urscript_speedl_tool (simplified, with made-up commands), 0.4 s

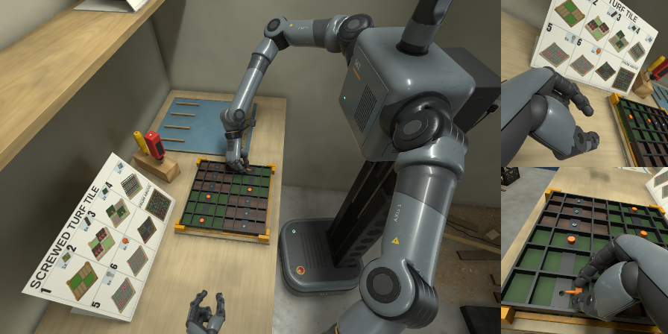R -21 816 663, 43 90 -10, -37 8 -93, 0, tips 16 34 124, 24 57 125, 6 44 67, -13 41 60. L -103 718 153, 12 41 91, 98 -18 -5, 11, tips 17 -27 123, 25 -65 125, 6 -44 75, -13 -40 67. Base. Camera 1726, 0 77 63, 100 0 0

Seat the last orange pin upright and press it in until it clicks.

right: speedl(in_tool([0.006, 0.000, -0.010, 0.00, 0.00, 0.00]), a=5)
right: rq_move(255)
right: set_thumb([0.000, 0.000, 0.000])
right: set_index([0.000, 0.000, 0.000])
right: set_middle([0.000, 0.000, 0.000])
right: set_ring([0.000, 0.000, 0.000])
left: speedl(in_tool([0.000, 0.000, 0.000, 0.00, 0.00, 0.00]), a=5)
left: rq_move(226)
left: set_thumb([0.000, 0.000, 0.000])
left: set_index([0.000, 0.000, 0.000])
left: set_middle([0.000, 0.000, 0.000])
left: set_ring([0.000, 0.000, 0.000])
set_base([0.000, 0.000, 0.000])
